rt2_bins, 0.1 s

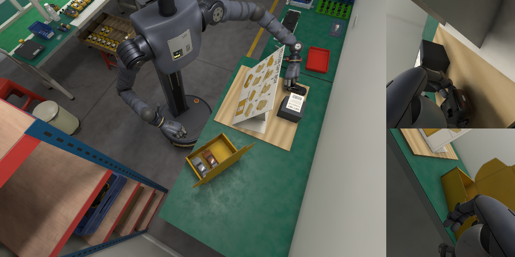R 372 -231 864, 36 -3 -93, 62 75 22, 25, tips 15 27 124, 23 67 125, 6 67 125, -10 40 66, -21 40 59. L 510 527 834, 49 9 -87, -37 92 -12, 51, tips 15 -13 125, 24 -80 126, 6 -78 125, -10 -42 56, -22 -42 50. Base. Camera 759 -352 1815, -36 20 -91, 59 80 -6

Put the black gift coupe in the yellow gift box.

0 128 128 128 128 128 128 188 128 128 128 128 128 128 128 128 128 128 128 128 128 128 128 132 130 128 132 141 131 76 128 134 128 128 122 128 128 120 128 128 128 130 128 129 129 128 128 128
